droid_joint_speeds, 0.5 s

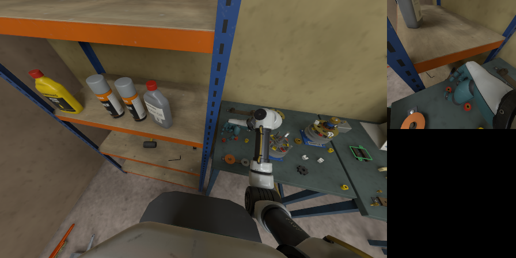R joints 26 3 97 49 -100 -13, 487 -94 42, -33 39 -86, 76 65 0, 17, tips 15 24 124, 15 69 125, 6 43 75, -10 40 66, -22 39 60. Torso joints 360. Base. Head 9 51. Camera 81 9 604, 60 10 -79, 15 -99 -1

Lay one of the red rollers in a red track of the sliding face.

[-0.05, -0.01, -0.09, -0.04, 0.08, -0.12, 0.82, 0.000, 0.000, 0.000, 0.000, 0.000, 0.000, 0.000, 0.000, 0.000, 0.000, 0.000, 0.000, 0.000, 0.000, 0.000, 0.000, 0.000, 0.000, 0.000, 0.00, 0.00]
